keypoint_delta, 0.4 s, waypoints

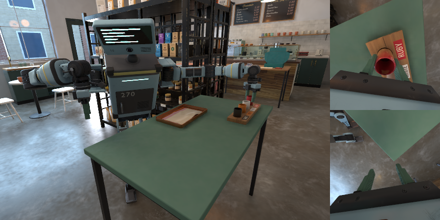R -369 284 752, -1 100 -1, 34 -1 -94, 60. L 604 376 1201, 0 100 1, 32 1 -95, 46. Base. Camera 437, -1 34 94, 100 3 0

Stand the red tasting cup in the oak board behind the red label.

R500500500 L500515500496500510503501491 B500500500
